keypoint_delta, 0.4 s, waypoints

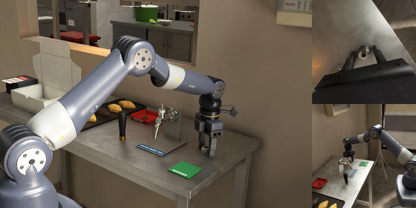R 189 560 1158, 0 100 1, 39 1 -92, 54. Base. Camera 576, 1 33 95, 100 -3 0

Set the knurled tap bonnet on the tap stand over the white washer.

R500500500521500451480499548 B500500500
